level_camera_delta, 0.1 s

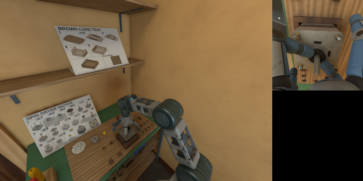R -71 623 482, 0 100 0, -1 0 100, 26, tips 0 -23 128, 98 0 155, 0 22 127, -97 0 156. Base. Camera 727, 0 50 87, 100 0 0

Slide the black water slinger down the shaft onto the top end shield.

R500500500500500500485t500501499i500500500m500498498r500500500 B500500500
